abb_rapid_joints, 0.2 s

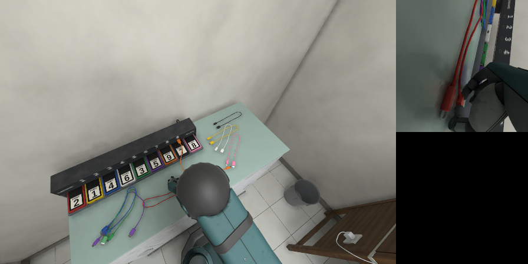R joints -98 53 130 -64 -62, 13 501 2, 45 62 -64, -79 61 4, 5, tips 17 31 106, 19 58 107, 6 44 72. Torso joints 863. Base. Head 60 55. Camera -24 236 784, 29 50 -82, 87 -50 0
MoveAbsJ [-97.9,53.2,129.8,-63.6,-61.7], vmax, fine, tool0;
g_MoveTo 4.9;
Set_thumb [16.9,31.0,106.0];
Set_index [19.1,58.1,107.2];
Set_middle [6.5,43.8,71.9];
Set_torso [863.1];
Set_base [0.0,0.0,0.0];
Set_head [60.1,55.0];

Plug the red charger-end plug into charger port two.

MoveAbsJ [-97.8,53.4,129.6,-63.6,-61.5], vmax, fine, tool0;
g_MoveTo 0.0;
Set_thumb [19.7,49.5,95.9];
Set_index [22.7,40.0,95.2];
Set_middle [6.5,43.7,69.5];
